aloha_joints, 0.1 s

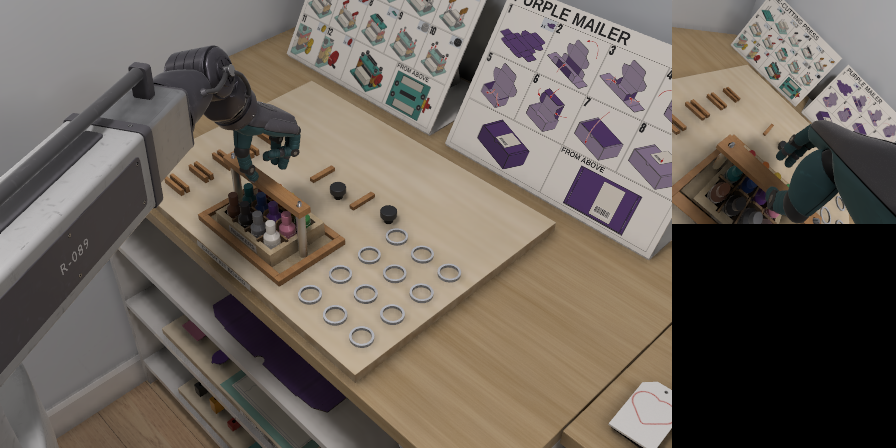R joints -47 85 78 -18 -56 32, 514 459 144, -5 -3 -100, 93 36 -6, 36, tips 15 22 122, 24 73 123, 6 73 123, -9 31 79, -19 32 71. Torso joints 696. Base. Camera 232 -449 868, 30 68 -67, 91 -42 -3
[-0.828, 1.491, 0.078, -0.312, -0.978, 0.567, 0.39, 0.015, 0.022, 0.122, 0.024, 0.073, 0.123, 0.006, 0.073, 0.123, -0.009, 0.031, 0.079, -0.019, 0.032, 0.071, 0.696, 0.000, 0.000, 0.000]

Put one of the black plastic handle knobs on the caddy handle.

[-0.790, 1.489, 0.104, -0.204, -0.916, 0.352, 0.38, 0.015, 0.022, 0.122, 0.023, 0.073, 0.123, 0.006, 0.074, 0.123, -0.009, 0.031, 0.078, -0.018, 0.032, 0.071, 0.696, 0.000, 0.000, 0.000]
